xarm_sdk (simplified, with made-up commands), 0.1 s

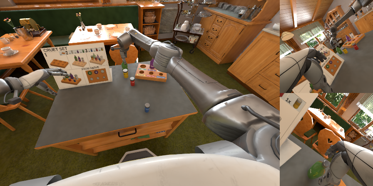R 872 5 921, 2 0 -100, 100 7 2, 75, tips 11 6 134, 25 96 135, 7 96 135, -11 97 132. L 555 360 1004, 35 -24 -90, -75 51 -43, 104, tips 9 10 133, 25 -113 134, 6 -113 135, -11 -113 131. Base. Camera 130 -10 1383, 61 -11 -79, -17 -99 0
right.set_servo_cartesian([871.8, 5.2, 921.4, 178.7, 0.0, 93.9])
right.set_gripper_position(612)
right.move_thumb(11.2, 5.5, 133.7)
right.move_index(24.9, 96.4, 135.1)
right.move_middle(6.7, 96.4, 135.1)
right.move_ring(-11.3, 97.0, 131.5)
left.set_servo_cartesian([554.7, 360.3, 1004.0, -154.8, 0.0, -124.1])
left.set_gripper_position(850)
left.move_thumb(8.8, 9.9, 133.1)
left.move_index(25.2, -112.8, 134.4)
left.move_middle(6.4, -112.7, 135.5)
left.move_ring(-11.5, -113.4, 131.2)
base.move(0.0, 0.0, 0.0)

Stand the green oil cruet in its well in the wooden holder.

right.set_servo_cartesian([872.1, 5.0, 903.9, 178.6, 0.1, 93.8])
right.set_gripper_position(615)
right.move_thumb(10.8, 5.4, 133.6)
right.move_index(24.9, 96.6, 135.1)
right.move_middle(6.6, 96.6, 135.1)
right.move_ring(-11.3, 97.2, 131.5)
left.set_servo_cartesian([554.7, 360.5, 1003.9, -154.8, 0.0, -124.1])
left.move_thumb(8.6, 10.5, 132.9)
left.move_index(25.3, -113.6, 134.5)
left.move_ring(-11.5, -113.9, 130.7)
